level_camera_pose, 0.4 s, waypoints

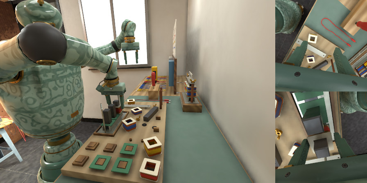R -126 257 620, 2 99 14, -97 -1 23, 57. L -44 63 887, 1 100 0, 99 0 15, 60. Base. Camera 348, -2 29 96, 100 7 0
R469564405502599514403499523057 L489516472501600500599500515060 B500500500

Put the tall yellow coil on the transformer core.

R474549398502599514403499523057 L489516472501600500599499514060
